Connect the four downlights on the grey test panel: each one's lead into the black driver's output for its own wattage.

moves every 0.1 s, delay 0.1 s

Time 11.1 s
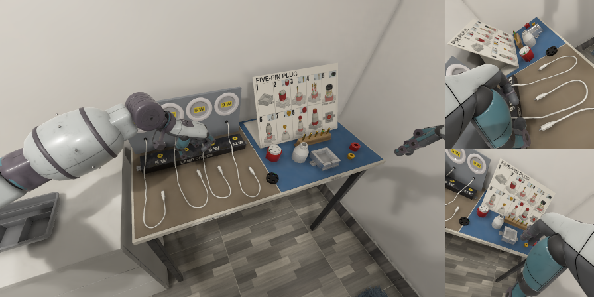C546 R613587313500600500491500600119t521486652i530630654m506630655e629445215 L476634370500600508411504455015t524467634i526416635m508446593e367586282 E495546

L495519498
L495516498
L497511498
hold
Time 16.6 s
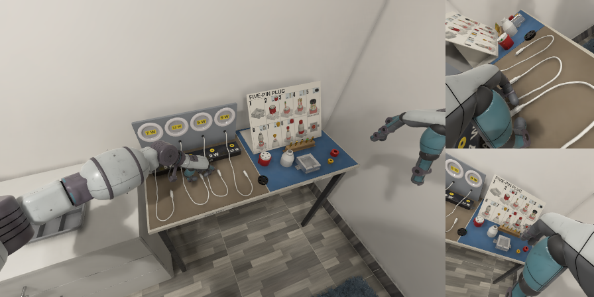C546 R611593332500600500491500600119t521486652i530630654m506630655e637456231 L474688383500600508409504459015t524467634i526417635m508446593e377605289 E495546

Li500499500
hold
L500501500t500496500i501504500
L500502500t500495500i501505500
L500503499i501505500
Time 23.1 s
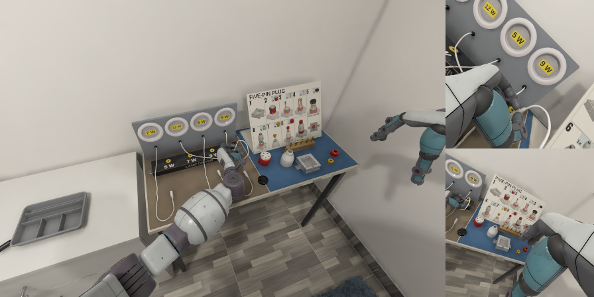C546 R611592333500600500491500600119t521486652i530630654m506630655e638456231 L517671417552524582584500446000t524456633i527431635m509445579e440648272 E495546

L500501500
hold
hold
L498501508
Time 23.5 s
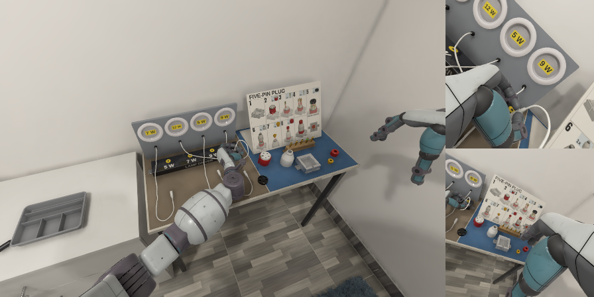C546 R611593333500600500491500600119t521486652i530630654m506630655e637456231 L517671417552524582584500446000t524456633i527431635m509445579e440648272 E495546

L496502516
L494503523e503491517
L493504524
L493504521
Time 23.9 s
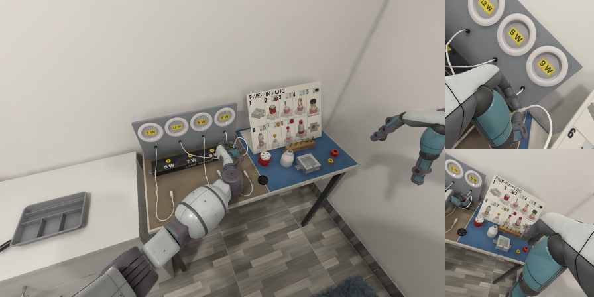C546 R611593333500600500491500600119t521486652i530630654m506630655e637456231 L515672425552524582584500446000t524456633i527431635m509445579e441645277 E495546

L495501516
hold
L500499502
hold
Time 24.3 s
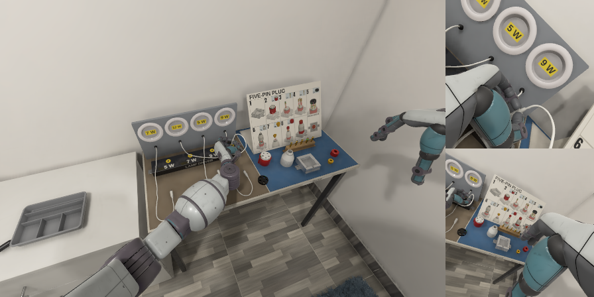C546 R611593333500600500491500600119t521486652i530630654m506630655e637456231 L513673429552524582584500446000t524456633i527431635m509445579e442644280 E495546

hold
hold
L500501501
L500502503
L500503504
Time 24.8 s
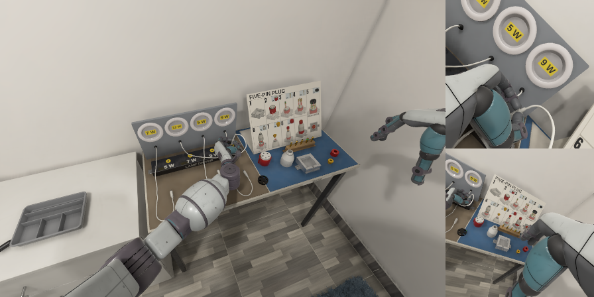C546 R611593333500600500491500600119t521486652i530630654m506630655e637456231 L513673429552524582584500446000t524456633i527431635m509445579e443644280 E495546

L500503504
L499503503
L499503503
L499504504
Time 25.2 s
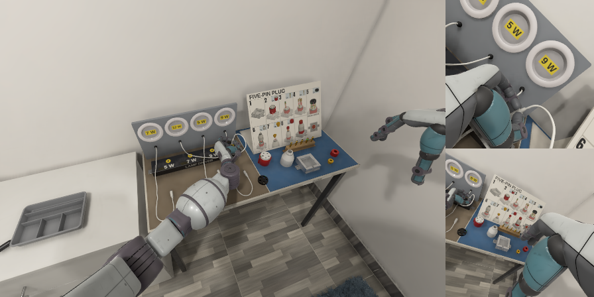C546 R611593333500600500491500600119t521486652i530630654m506630655e637456231 L513674431552524582584500446000t524456633i527431635m509445579e444643281 E495546

L500504504
L500500500
hold
hold
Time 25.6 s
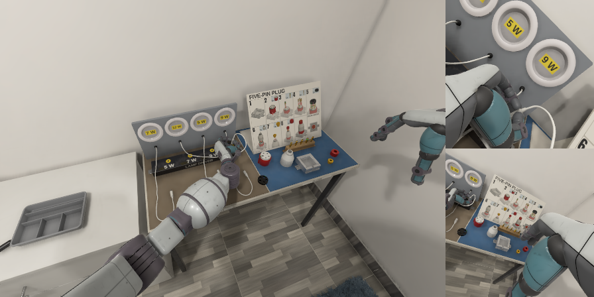C546 R611593333500600500491500600119t521486652i530630654m506630655e637456231 L513674431552524582584500446000t524456633i527431635m509445579e444643282 E495546

hold
hold
hold
hold
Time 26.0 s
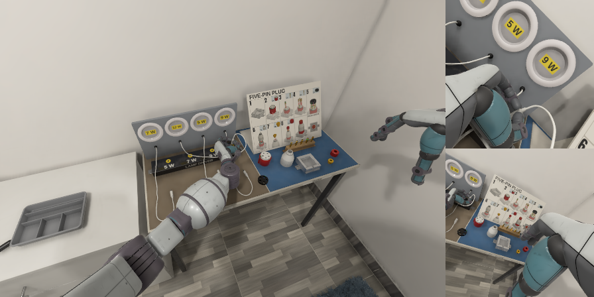C546 R611593333500600500491500600119t521486652i530630654m506630655e637456231 L513674431552524582584500446000t524456633i527431635m509445579e444643282 E495546

L500502499t502487494i503512494m500499501
L500505499t503481490i504518489
L500508497t503480490i503519489
L500509496i502519488m500500499
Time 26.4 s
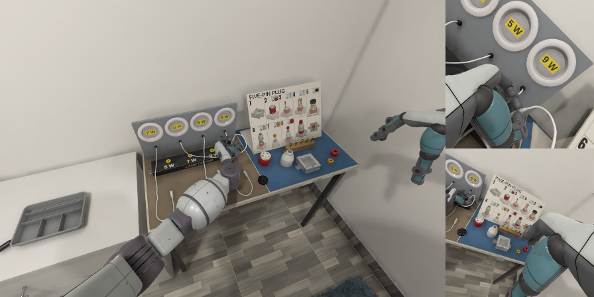C546 R611593333500600500491500600119t521486652i530630654m506630655e638456231 L514675431552524582584500446000t525455633i528431635m509444580e444643282 E495546

L499509495498500501500
L498507497495500502500t502480489
L496508496492499505500
L495508496489499507500
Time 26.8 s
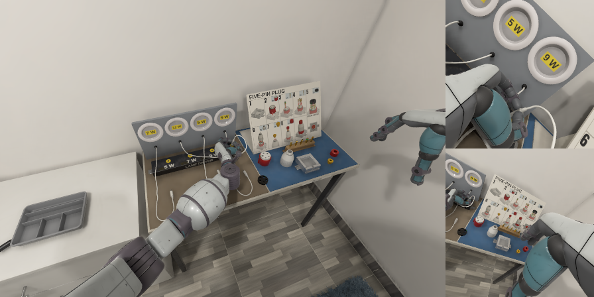C546 R611593333500600500491500600119t521486652i530630654m506630655e638456231 L514676430551530580584500446000t525455633i528431636m509444579e444643281 E495546

L494508495487500509500
L493508495486500509500
L494508495488500507500
L496507497491500505500i503521486
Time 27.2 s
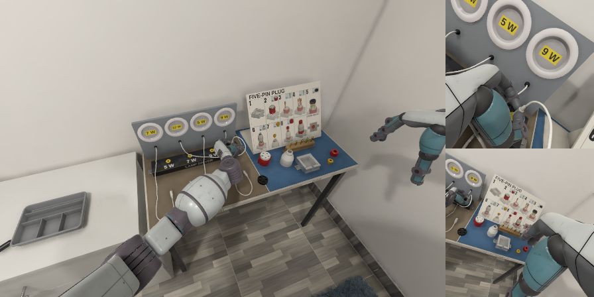C546 R611593333500600500491500600119t521486652i530630654m506630655e637456231 L512678428547548574584500446000t525455633i528430637m509444579e442642282 E495546

L498506498
hold
hold
hold
L499500500
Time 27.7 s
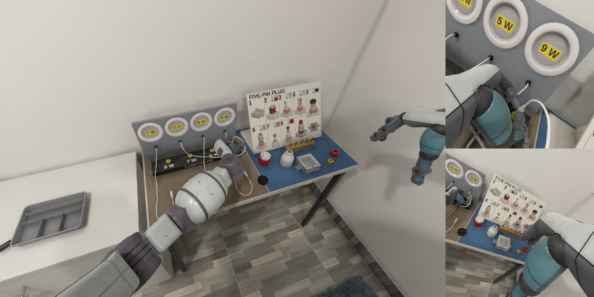C546 R611593333500600500491500600119t521486652i530630654m506630655e637456231 L512678428546551572584500446000t525455633i528430637m509444579e442642283 E495546

L498499499
L498498499
L498497500
hold
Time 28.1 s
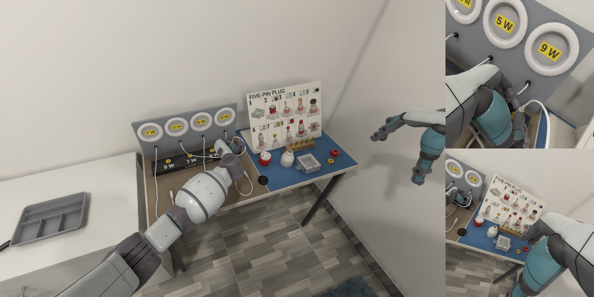C546 R611592332500600500491500600119t521486652i530630654m506630655e637456230 L512678428546552572584500446000t525455634i528430637m509444579e442642283 E495546

hold
Lt503478488i504522485
hold
hold
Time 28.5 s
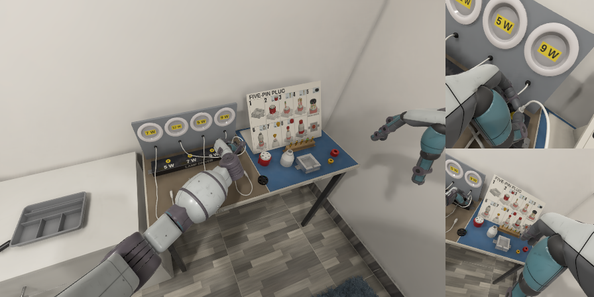C546 R611592332500600500491500600119t521486652i530630654m506630655e637456230 L512678428546552572584500446000t524456634i527430637m509444579e442642283 E495546

L498499499t503480489i504519487m500500501
L498500499t502490494i502509492m500501506
Lt501502498i500496497m500501511
Lt501506500i499492498m500499509
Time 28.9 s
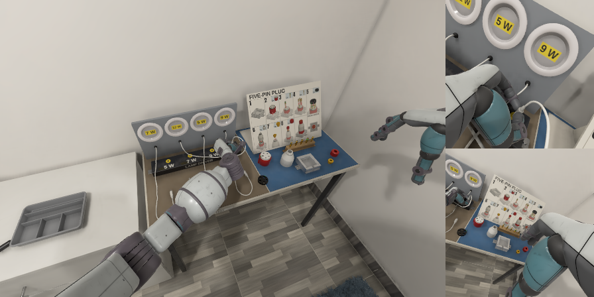C546 R611592332500600500491500600119t521486652i530630654m506630655e637456230 L512678428546552572584500446000t524456634i527430637m509445583e442642283 E495546

Lt500506500i499491499m500499505
L499500499t500505500m500500503
L499499497t500502500i500498500m500500502
L497498494m500500502
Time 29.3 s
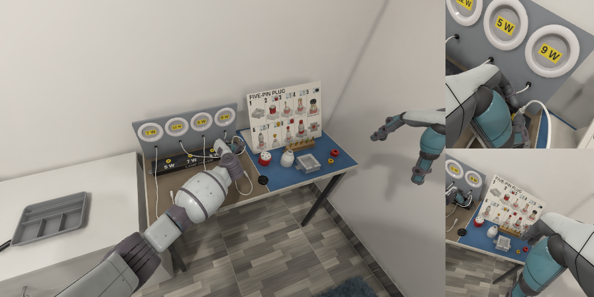C546 R611592333500600500491500600119t521486652i530630654m506630655e638456231 L512677428546552572584500446008t524462633i526421635m509445591e441642283 E495546

L494497488m500501502
L490495481t500499500
L489494470
L489491461
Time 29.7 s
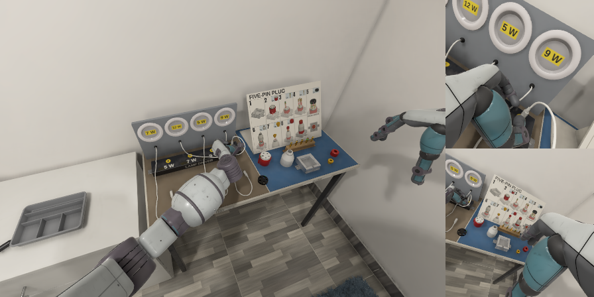C546 R611593332500600500491500600119t521486652i530630654m506630655e637456231 L509676422546552572584500446008t524462633i526421635m509446593e436645277 E495546

L488488450e470513466
L488483446501502500500e465511464
L493479455505510497500e455504469
L499478470509519494500
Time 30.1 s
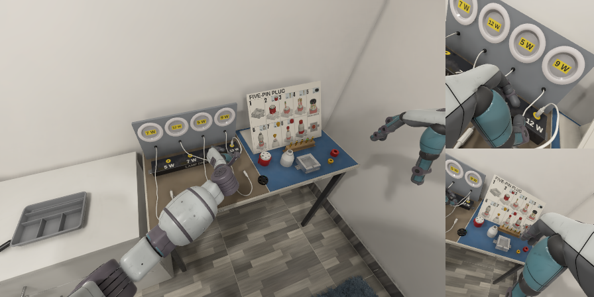C546 R611593333500600500491500600119t521486652i530630654m506630655e637456231 L504670403547552572583500445007t524461633i526421635m509446593e422650263 E495546

L501480485512526492500
L503484493514528493500
L503487498517528494500
L505486499519528496500
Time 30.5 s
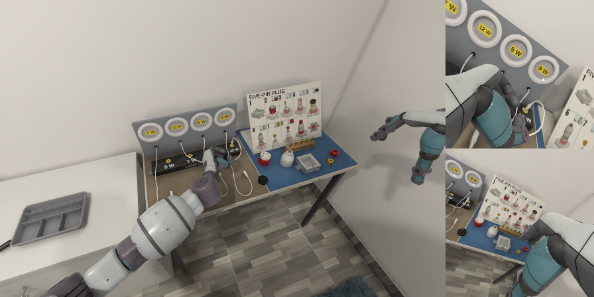C546 R611593333500600500491500600119t521486652i530630654m506630655e638456231 L506661396573535559561506421007t524461633i526421635m509446593e405645260 E495546

L506487499520527498500
L508487499520525500500
L509489499521523503500e551526482
L510490500523521505500e555521492
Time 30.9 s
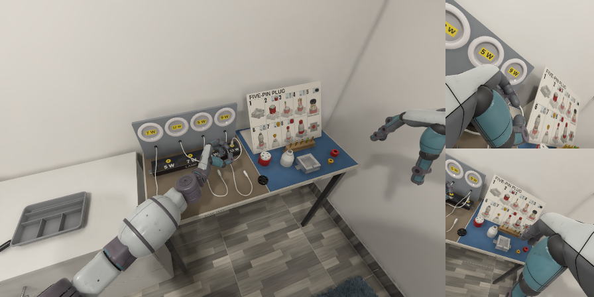C546 R611593333500600500491500600119t521486652i530630654m506630655e638456231 L510655395590521537530528409007t524461633i526421635m509446593e412650255 E495546

L513492499524520508500e545511507
L516493500524518511500e530500520
L518496501523516515500e515493527
L519500501522513518500e503488530
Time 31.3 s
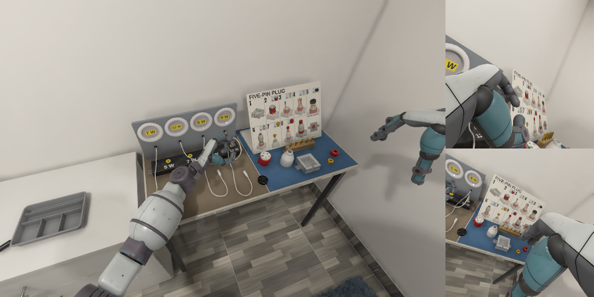C546 R611593333500600500491500600119t521486652i530630654m506630655e637456231 L516652394595525519501559419007t524461633i526421635m509446593e425651260 E495546

L518505501520511522500
L516507501518510525500
L513509501515509527500
L511512500512507529500
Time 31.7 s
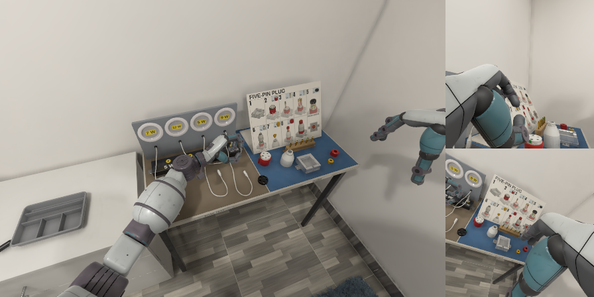C546 R611593333500600500491500600119t521486652i530630654m506630655e637456231 L522655394586549515469573440007t524461633i526421635m509446593e420645272 E495546

L508513500509506531500
L506512500507506532500e460456542
L504512500504505532500e465450546
L503513500502504532500
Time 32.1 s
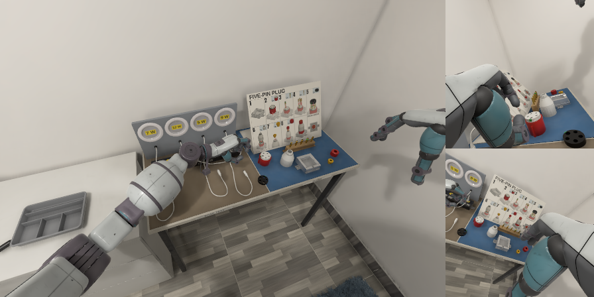C546 R611592333500600500491500600119t521486652i530630654m506630655e637456231 L525661394560578517435560452007t524461633i526421635m509446593e406629287 E495546

L503513500500504532500
L503513500498504532500
L502515501496504530500
L501517501495503526500
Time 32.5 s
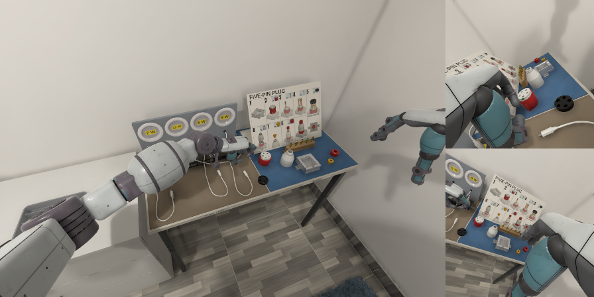C546 R611593332500600500491500600119t521486652i530630654m506630655e637456231 L524668394522597514414526456007t524461633i526421635m509446593e407615302 E495546

L500522501496502518500
L500526500498501510500
L500520500499500504500
hold
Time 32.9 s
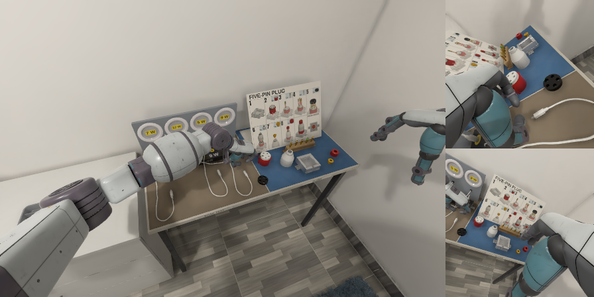C546 R611593332500600500491500600119t521486652i530630654m506630655e637456231 L523677394501600509409504458007t524461633i526421635m509446593e413613307 E495546

L500500500
hold
hold
L500500501
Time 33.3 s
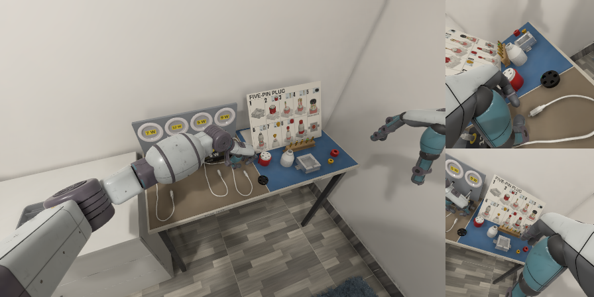C546 R611592332500600500491500600119t521486652i530630654m506630655e637456231 L523678394500600509410504457007t524461633i526421635m509446593e414613307 E495546

L500500500
L503504495500501500500
L507508489500502500500
L510515485499502500500
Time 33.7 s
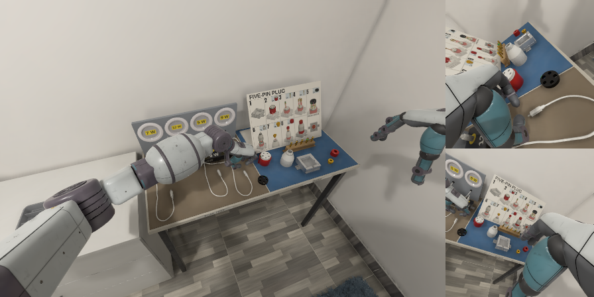C546 R611592332500600500491500600119t521486652i530630654m506630655e637456231 L524679393500600509409504458007t524461633i526421635m509446593e414614306 E495546

L510518485499502500500
L508518489
L504514494
L501509499
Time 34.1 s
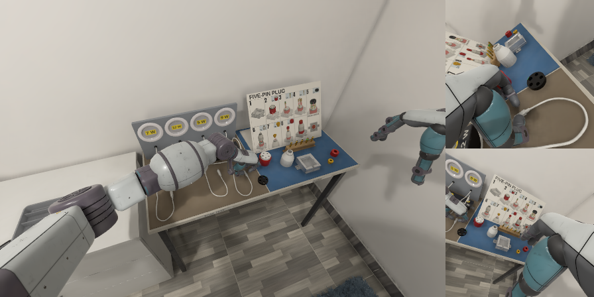C546 R611593332500600500491500600119t521486652i530630654m506630655e637456231 L528686387500600508408503460007t524461633i526421635m509446593e416617304 E495546

L500507500i500501500
L500505500t500496500i500504501
L500504500
Lt500496500i500504500
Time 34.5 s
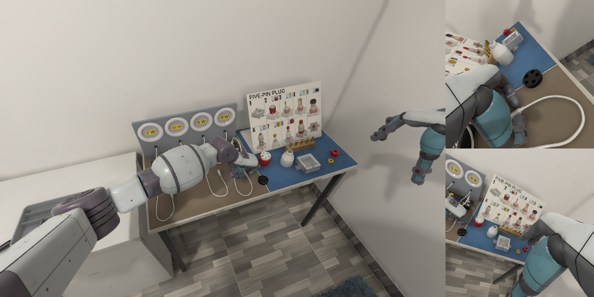C546 R611592333500600500491500600119t521486652i530630654m506630655e637456231 L528688387501600508408504460004t524459633i526424635m509446593e417618304 E495546

Lt500497500i501505500
hold
Lt500497500i500504501
Lt500500499i500501500
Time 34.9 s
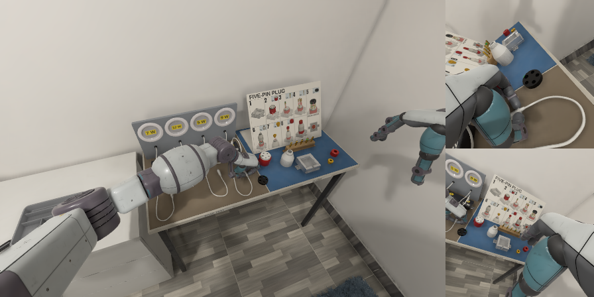C546 R611593333500600500491500600119t521486652i530630654m506630655e637456231 L528688388501600508408504460000t524457633i527428635m509446593e417618304 E495546

Lt500497498i500502499m500500497
Lt501495497i501505497m500501496
L499503500m500500496
Lt501494498i501506498m500500496
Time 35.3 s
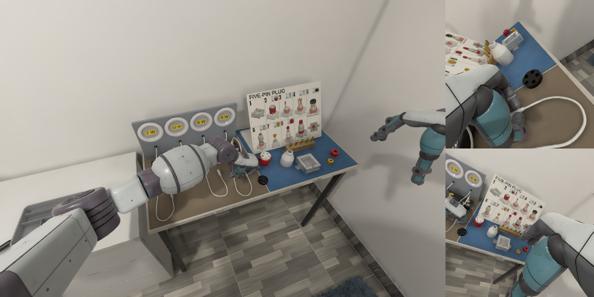C546 R611593332500600500491500600119t521486652i530630654m506630655e637456231 L528688387501600508408504460000t524456632i527429634m509446590e417618304 E495546

Lm500500496
Lm500500496
Lt501494498m500500496
hold
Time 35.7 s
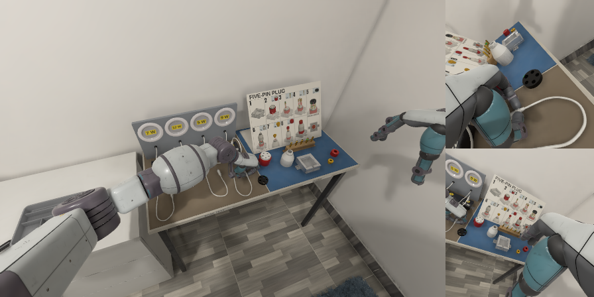C546 R611592333500600500491500600119t521486652i530630654m506630655e637456231 L528688388501600508408504460000t524455632i527430634m509446585e417618304 E495546

L499500499m500500496
L499497499
L499492500
L500487501t501493497i501506497m500499498
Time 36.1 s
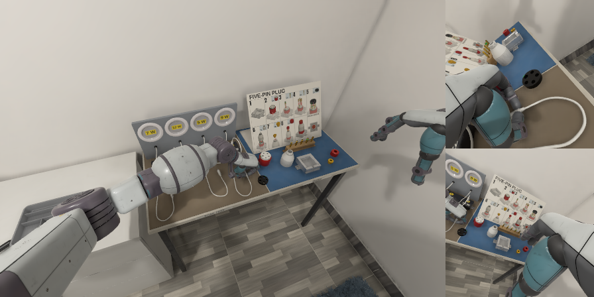C546 R611593332500600500491500600119t521486652i530630654m506630655e637456231 L528688387501600508408504460000t524455633i527430635m509446580e416618304 E495546

L500479500501501499500e492491504
L500470499502503495500e485491501
L498463500504505488500e478495495
L495465501504507479500
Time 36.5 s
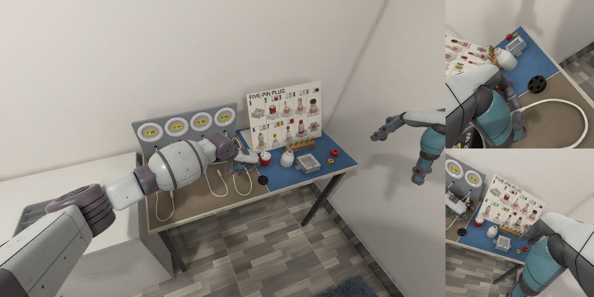C546 R611592332500600500491500600119t521486652i530630654m506630655e637456231 L528678387505599510408509463000t524455633i527430635m509445579e411615304 E495546

L490470502502507472500
L485474505499505469500
L481479508495501469500
L479485509490496469500
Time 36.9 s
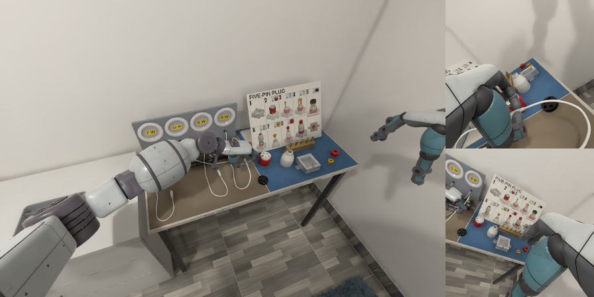C546 R611592332500600500491500600119t521486652i530630654m506630655e638456231 L526665388541591510414542470000t524455633i527430635m509445579e404622294 E495546

L477492509487492471500
L476497509485489474500
L477500509483486476500
L477502508482483478500
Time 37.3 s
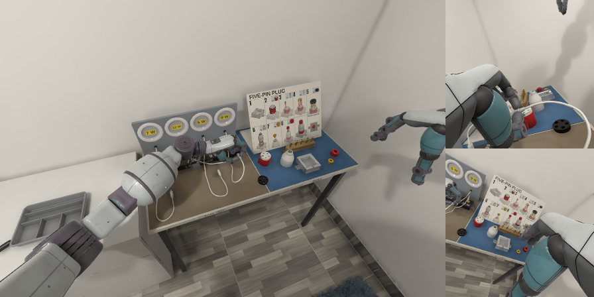C546 R611592332500600500491500600119t521486652i530630654m506630655e637456230 L517660392571570503439563452000t524455633i527430635m509445579e407634282 E495546

L480504506482481480500
L481503506483480481500e501521466
L483503505484478482500
L484503504484477483500
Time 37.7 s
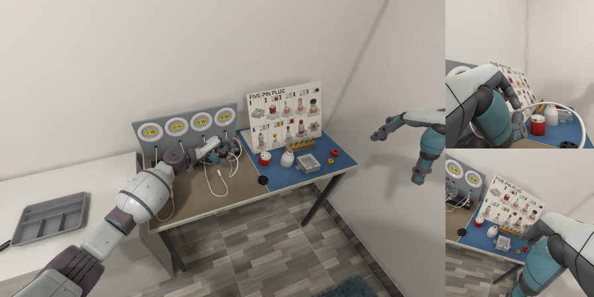C546 R611592332500600500491500600119t521486652i530630654m506630655e637456231 L510660395586550508473561425000t524455633i527430635m509445579e408642269 E495546

L485504503484476484500
L486503504485475485500
L487504504486474485500
L488505504487474486500
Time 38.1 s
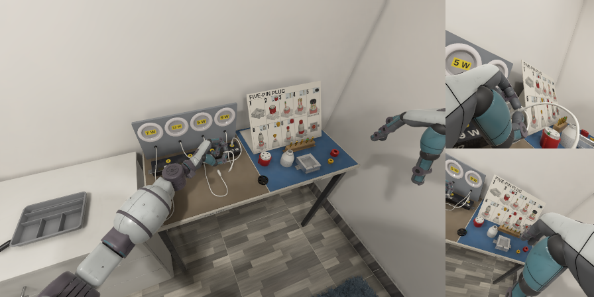C546 R611592332500600500491500600119t521486652i530630654m506630655e637456231 L504660397589534529511545411000t524455632i527430635m509445579e408648257 E495546

L489506504487473486500e507510480
L490505504488472487500e515511482
L491507503488472487500e528515480
L491507505489472488500e543519480
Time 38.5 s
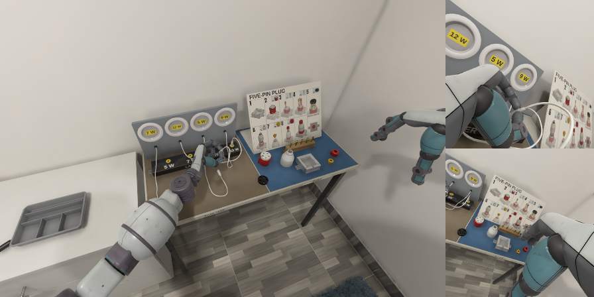C546 R611592332500600500491500600119t521486652i530630654m506630655e638456231 L499661400580525555550524417000t524455632i527430635m509445579e413652250 E495546

L491510506489472489500e547517485
L492514507491474491500e539511496
L492516510493479493500e525503508
L493522512495485495500e516499513
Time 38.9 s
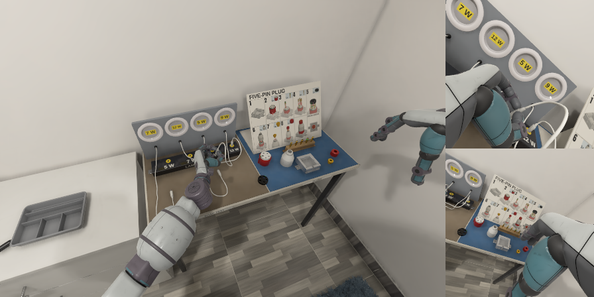C546 R611592333500600500491500600119t521486652i530630654m506630655e637456231 L494665404560524577578505438000t524455632i527430635m509445579e427656248 E495546

L495520511497491497500e513499511
L498513506
hold
hold
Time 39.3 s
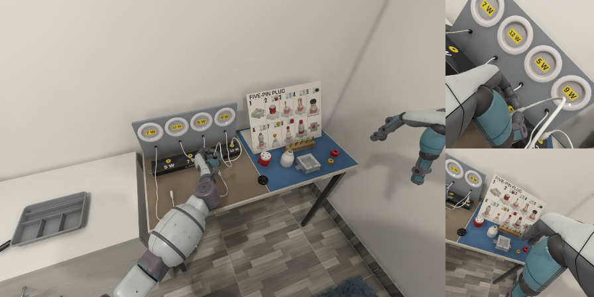C546 R611593332500600500491500600119t521486652i530630654m506630655e638456231 L492671407552524582584500446000t524455632i527430635m509445579e430656250 E495546

Lt502494498i501507497m500499500
hold
L499501502
L497501510
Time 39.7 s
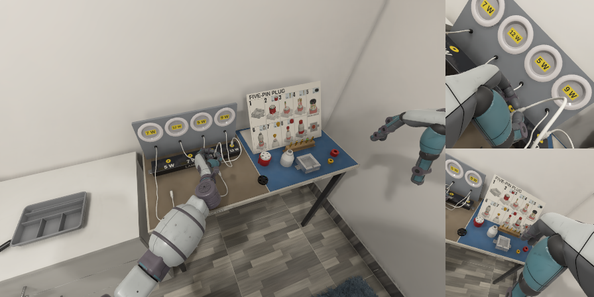C546 R611593333500600500491500600119t521486652i530630654m506630655e638456231 L492671407552524582584500446000t524455633i527430635m509444579e430656251 E495546

L494502518
L492502525
L492503527
L493503523
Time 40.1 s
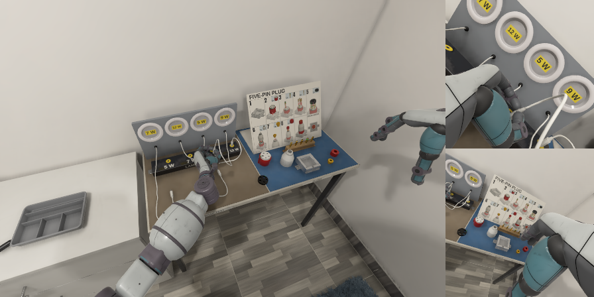C546 R611593333500600500491500600119t521486652i530630654m506630655e638456231 L490672415552524582584500446000t524455633i527430635m509444579e431654258 E495546

L495502517
L497501508
L500499503
Lt501493497
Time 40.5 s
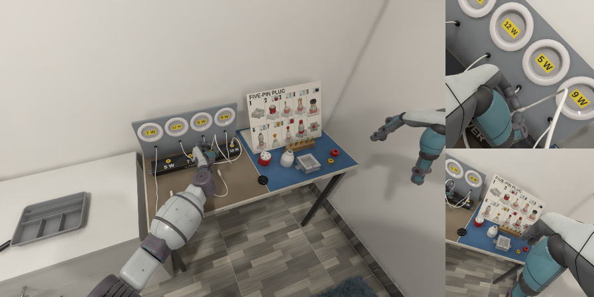C546 R611593333500600500491500600119t521486652i530630654m506630655e638456231 L488673421552524582584500446000t524455633i527430635m509444579e432652261 E495546

L500500500
hold
hold
hold
